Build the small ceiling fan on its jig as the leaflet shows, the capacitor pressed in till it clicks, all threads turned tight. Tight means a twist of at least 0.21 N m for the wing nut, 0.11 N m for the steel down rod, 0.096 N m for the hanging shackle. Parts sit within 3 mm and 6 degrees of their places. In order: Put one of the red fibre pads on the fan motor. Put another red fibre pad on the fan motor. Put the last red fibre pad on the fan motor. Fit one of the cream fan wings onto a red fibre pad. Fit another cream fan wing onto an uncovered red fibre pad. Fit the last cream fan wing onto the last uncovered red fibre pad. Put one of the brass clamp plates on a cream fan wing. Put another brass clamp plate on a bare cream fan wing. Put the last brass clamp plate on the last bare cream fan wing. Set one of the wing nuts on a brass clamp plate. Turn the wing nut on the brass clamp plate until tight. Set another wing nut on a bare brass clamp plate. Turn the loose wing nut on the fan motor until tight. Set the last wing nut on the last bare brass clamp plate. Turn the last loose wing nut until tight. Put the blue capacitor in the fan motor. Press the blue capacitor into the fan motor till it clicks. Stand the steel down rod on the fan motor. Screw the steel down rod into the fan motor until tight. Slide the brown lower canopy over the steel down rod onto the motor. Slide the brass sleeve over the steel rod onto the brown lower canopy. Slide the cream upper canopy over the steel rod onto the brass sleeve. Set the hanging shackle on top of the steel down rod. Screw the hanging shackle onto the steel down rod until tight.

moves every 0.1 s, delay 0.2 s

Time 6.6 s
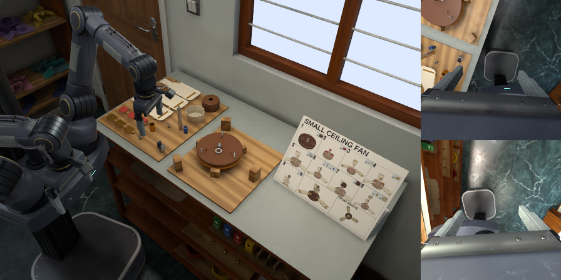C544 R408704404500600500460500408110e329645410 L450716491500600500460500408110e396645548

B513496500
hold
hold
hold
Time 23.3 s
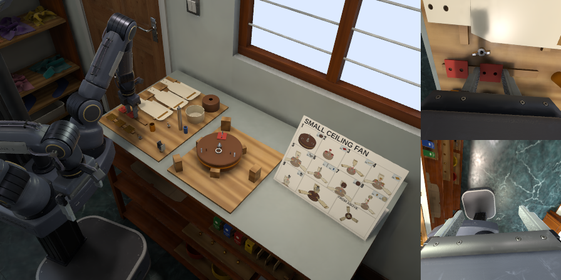C544 R413704401500600500460500408110e335645406 L402793602500600500575500434043e415664573

L531475477e501480463
L541480470e504483461
L547486466e507488463
L549490465e509492466
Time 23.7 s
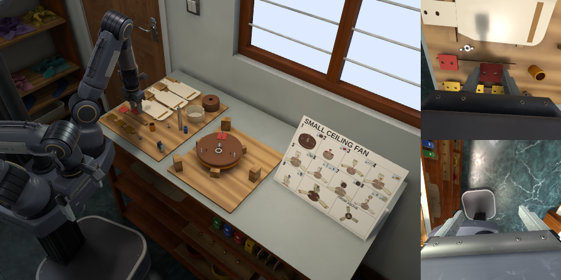C544 R413704401500600500460500408110e335645406 L414784594500600500575500434043e415656559

L550492464e512495466
L549492464500500499500e513498465
L549492464
L549491465
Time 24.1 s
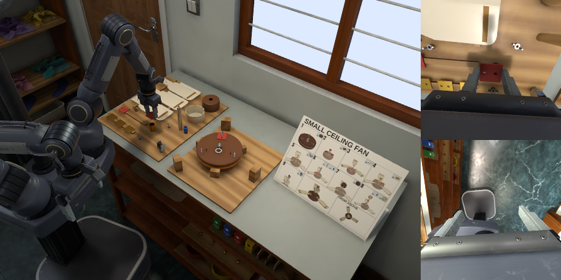C544 R413704401500600500460500408110e335645406 L437780577500600500575500434043e420653544

L548491465
L549492464
L549492465
L550491464
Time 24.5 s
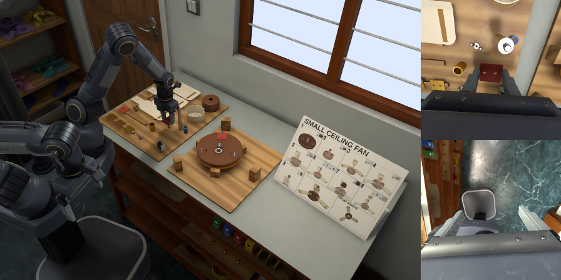C544 R413704401500600500460500408110e335645406 L455777565500600500575500434043e425655529

L548492465
L549492465e515516469
L549492465
L549491465
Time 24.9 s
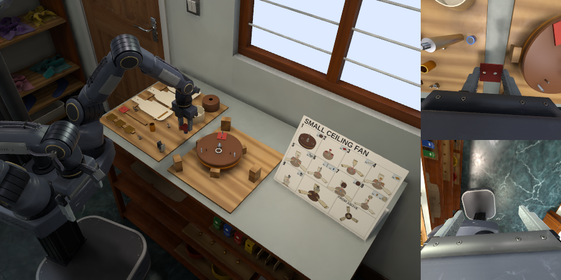C544 R413704401500600500460500408110e335645406 L477774550500600500575500434043e431661516

L549491464
L548492465
L548493466
L548493467
